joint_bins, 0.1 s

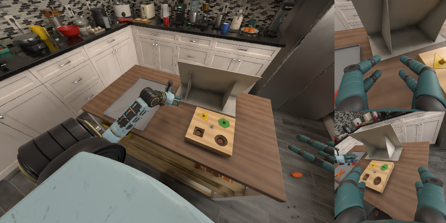R joints -15 60 26 133 -91 55 -88, 463 -239 1113, 64 60 -47, 53 -79 -29, 112, tips 19 -66 131, 19 66 131, -19 66 131, -19 -66 131. L joints -4 28 2 124 25 -62 98, 537 282 971, 81 -11 -57, -13 -99 0, 38, tips 19 27 131, 19 -27 131, -19 -27 131, -19 27 131. Torso joints 739. Base. Head 35 51. Camera 114 43 1433, 51 36 -78, 57 -82 0

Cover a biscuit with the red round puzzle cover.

128 128 128 128 128 128 128 255 128 128 128 128 128 128 128 128 128 128 128 128 124 126 137 126 123 129 132 86 128 128 128 128 128 128 128 128 128 128 128 128 128 128 128 128 128 128
